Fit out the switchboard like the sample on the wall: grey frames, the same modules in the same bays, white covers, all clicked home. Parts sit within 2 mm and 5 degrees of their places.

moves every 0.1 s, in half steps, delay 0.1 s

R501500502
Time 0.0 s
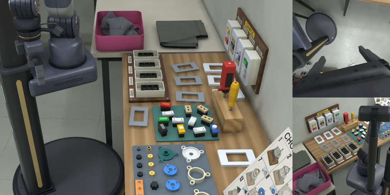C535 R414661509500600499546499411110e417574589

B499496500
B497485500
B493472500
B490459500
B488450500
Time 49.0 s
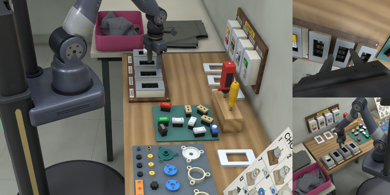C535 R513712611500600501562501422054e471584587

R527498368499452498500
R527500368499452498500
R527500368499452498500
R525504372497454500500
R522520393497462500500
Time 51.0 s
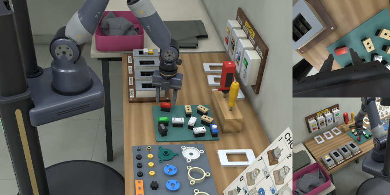C535 R523722558500600500597500477054e483589560

R500524503
R500522500
R499512498500500500479
hold
hold
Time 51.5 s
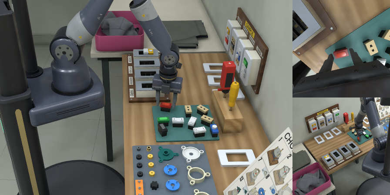C535 R523726558500600500598500478049e487591560

hold
hold
hold
R498496504
R494478518499506498500
R489454540499514498500
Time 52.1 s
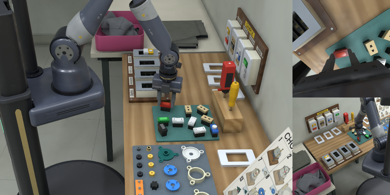C535 R523726559500600500597500477043e487591560

R481432572500526500500
R472426599501536502500
R466448614501542502500
R466480617500544500500
R468494620500544500500
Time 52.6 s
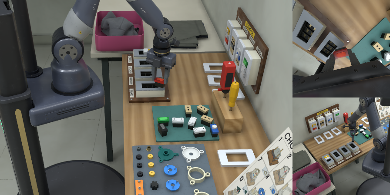C535 R517711583500600500586499449043e472582571

R469498620501544502500
R469500620501544502500
R467502619500544500500
R467502619502544499500
R469502620503544500500
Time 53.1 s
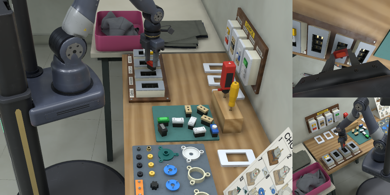C535 R508710616500600499558499418043e467583587

R470500619501544502500
R469500620500544500500
R469502618500544500500
R471502613502542499500
R476500588503532500500
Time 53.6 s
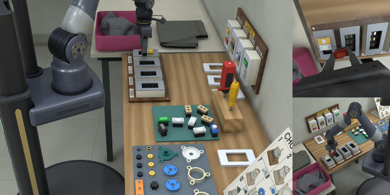C535 R499710649500600499520499402043e464588604

R484500557501522502500
R494506528
R499510508
R500508500502500499500
R500504497
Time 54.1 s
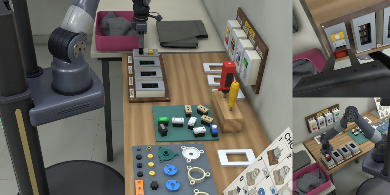C535 R496712661500600500506500400043e463593612

hold
R500500497
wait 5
R499498496
hold
hold
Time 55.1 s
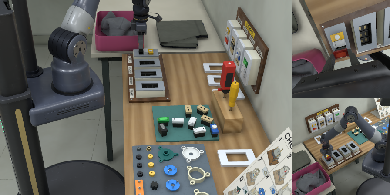C535 R496713660500600500506500400043e463593612

R500498497
hold
R499502498
R499508498500502500500
R500514500
R499518498
R499520498
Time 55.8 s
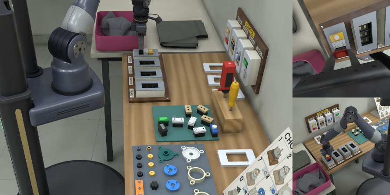C535 R496714660500600500505500400043e464594613

R500520497
R500520497
R497524497
R497528497
R499530498
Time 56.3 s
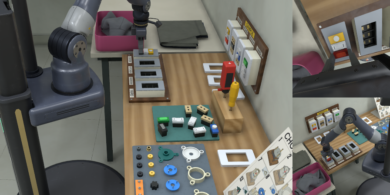C535 R497719661500600500505500400043e465596615

R499532498
R499526498
hold
hold
R499512498
R499502498498500501510
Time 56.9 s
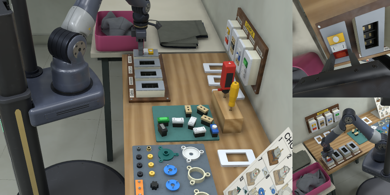C535 R497721660501600500505500400043e466597616

R499500498498500501508
hold
hold
R500494497
R500474497
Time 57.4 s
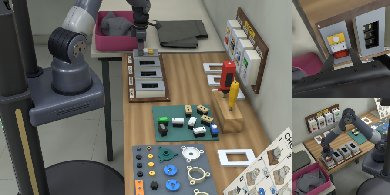C535 R496721661500600499505499400051e466598616

R502454493
R512454470
R525470442501500502503
R540486409
R549494386
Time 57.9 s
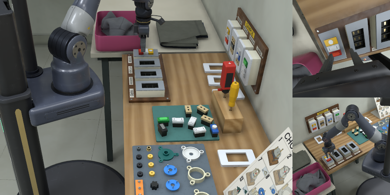C535 R500712652499600500506500400054e465592609

R555498376
R555500376
R553500378
R555498376
R556500378
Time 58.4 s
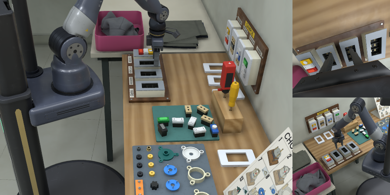C535 R515712618499600500505500400054e472587592

R555500376
R556500375
R554500379
R557500377
R556500375500502500500
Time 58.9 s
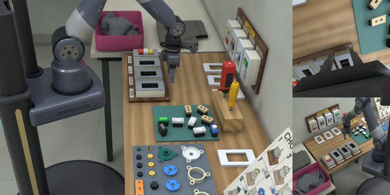C535 R530712585499600500506500400054e479587576

R556500378
R554502382499500498500
R545520402
R530538429
R517542463
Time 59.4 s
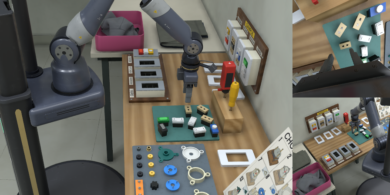C535 R544715554500600500505500400054e488592560

R506534488
R502520499
hold
R498500501
R498500501
hold
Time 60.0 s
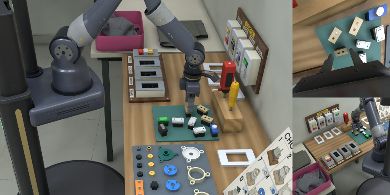C535 R545722551500600500505500400054e493597557

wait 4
R498500501
hold
hold
R498498501
hold
R497506500
R499518498
R499522498
R497516500
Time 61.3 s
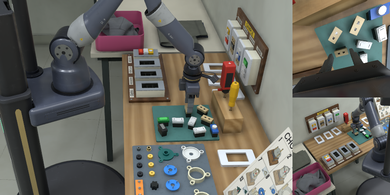C535 R545724552500600500505500400054e494598557

R497506500502500499479
hold
R499500498
hold
hold
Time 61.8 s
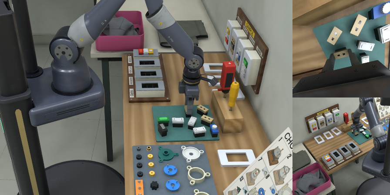C535 R545726552500600500505500400043e495599557

hold
R495488509
R489466524
R479444553
R465430584
R454438606
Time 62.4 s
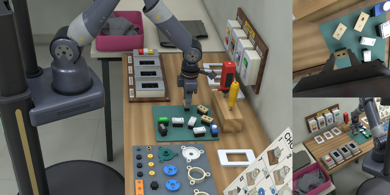C535 R543720557500600500505500400043e490594560

R451468611
R449490615
R451498614
R452498616
R453500614500500500500
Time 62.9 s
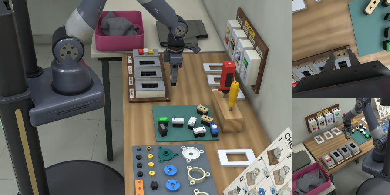C535 R530711588500600500505500400043e479586576

R452500616
R452500613
R453500614501498502500
R455500613
R460500597
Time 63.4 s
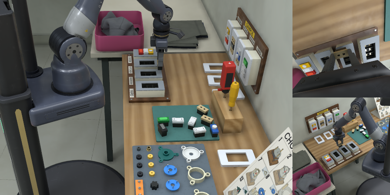C535 R517711620500600500506500400043e472587591

R469498573
R483502542
R494508515
R500510500
R500506497
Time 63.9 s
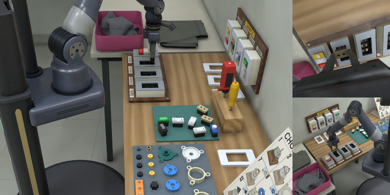C535 R510712637500600500506500400043e470589600

hold
R499500498
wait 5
R500498497
hold
R500500497
R500500497
hold
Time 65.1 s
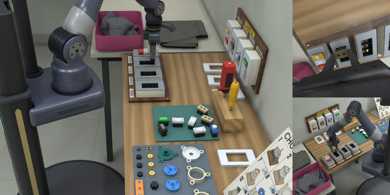C535 R511713637500600500506500400043e470590601

hold
R499504498
R499510498
R499516498
R499520498
R499520498
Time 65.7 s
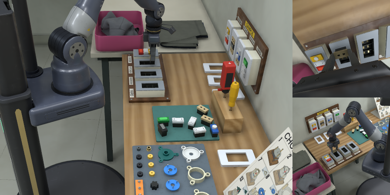C535 R511716637500600500506500400043e471591602

R499518498
R499522498
R499526498
R499526498
R499532498
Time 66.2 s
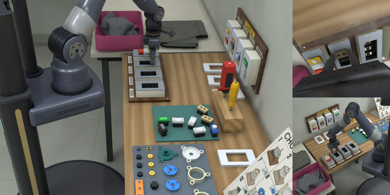C535 R511719637500600500506500400043e473593603

R499532498
hold
hold
R499510498
R499502498500500500510
R499500498500500500508
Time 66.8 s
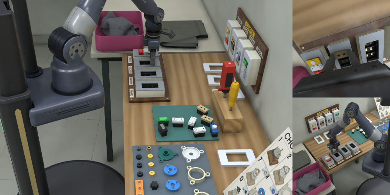C535 R511721637500600500506500400043e474594604

hold
hold
R500494497
R500478497
R500464490
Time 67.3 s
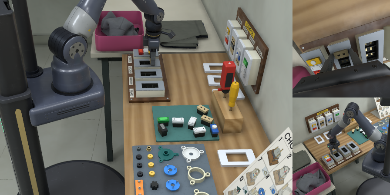C535 R511720637500600500506500400051e474594604

R501470463500498500500
R503486431500494500500
R507494400500492500500
R507496378500490500500
R507498368500488500500
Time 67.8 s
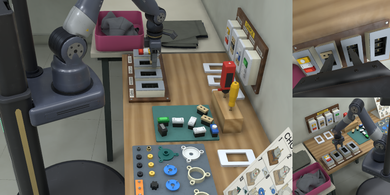C535 R512715620500600500511500401051e472588594

R508500373500488500500
R508500370500490500500
R507500368500490500500
R507500371499488498500
R508500373497488500500
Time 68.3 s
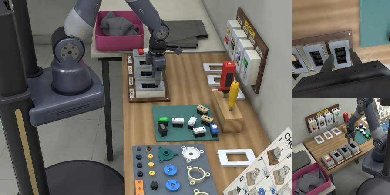C535 R514715584500600501521501402051e473583576

R510500372498490501500
R510500372500490500500
R510500369499488498500
R510500372499488498500
R510500369497488500500
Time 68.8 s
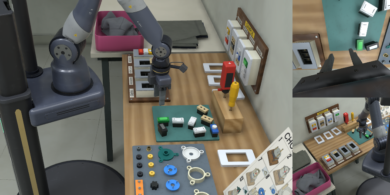C535 R516715549500600501531501405051e474583557

R509502374497490500500
R508510401497492500500
R506520431500494500500
R504526463
R501526489
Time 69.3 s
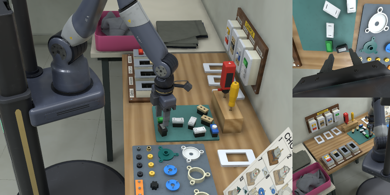C535 R518718522500600501538501408051e477587542

R500518500497500500500
R500508500
hold
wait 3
R500500503
hold
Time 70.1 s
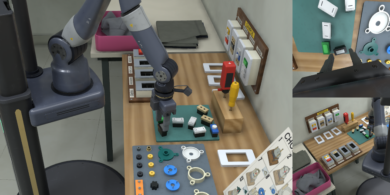C535 R518722521500600500539500408051e480590540

hold
hold
R501514502500502500500
R501524502
R501520502500502500500
R498510501500502500482
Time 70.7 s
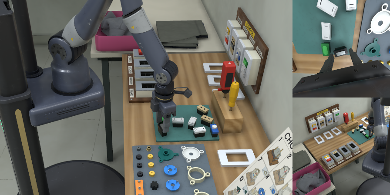C535 R518725522500600500538500407051e482592539

R498504501
hold
R500500500
R500496500
R500476500
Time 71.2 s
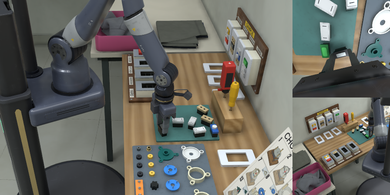C535 R518726522500600500537500407043e483593539

R498448504
R496420524
R493402549500504500500
R488406584500508500500
R483420613501510502500
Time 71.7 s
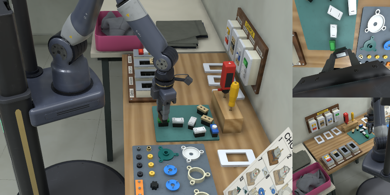C535 R518710527500600500536500407043e471583547

R483454629501510502500
R483484632500510500500
R483498635500510500500
R483500632503510500500
R484502631503512500500
